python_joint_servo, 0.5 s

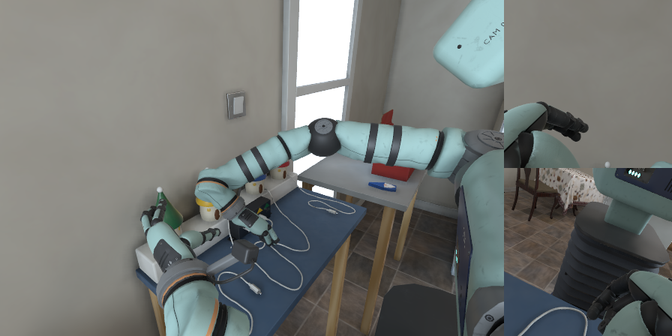R joints 108 17 -114 51 -83 131 16, 474 -65 101, -8 -40 -91, -98 19 0, 13, tips 14 21 91, 14 57 91, 5 36 62. L joints 19 45 2 139 49 -47 97, 478 171 300, 44 -87 -22, -86 -33 -40, 81, tips 13 10 103, 18 -89 104, 3 -89 105. Torso joints 209. Base. Camera 191 399 533, 53 -76 -39, -83 -56 -3
right.servo_j([1.890, 0.289, -1.982, 0.885, -1.451, 2.278, 0.282])
right.gripper.move(0.013)
right.move_thumb(0.014, 0.021, 0.091)
right.move_index(0.014, 0.057, 0.091)
right.move_middle(0.005, 0.036, 0.062)
left.servo_j([0.339, 0.781, 0.043, 2.430, 0.848, -0.823, 1.685])
left.gripper.move(0.081)
left.move_thumb(0.013, 0.010, 0.103)
left.move_index(0.018, -0.089, 0.104)
left.move_middle(0.003, -0.089, 0.105)
torso.move(0.209)
base.move(0.000, 0.000, 0.000)

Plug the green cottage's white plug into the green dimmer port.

right.servo_j([1.702, 0.429, -1.710, 0.884, -1.146, 1.871, 1.189])
right.move_thumb(0.014, 0.021, 0.090)
right.move_middle(0.005, 0.037, 0.062)
left.servo_j([0.339, 0.781, 0.043, 2.431, 0.848, -0.822, 1.685])
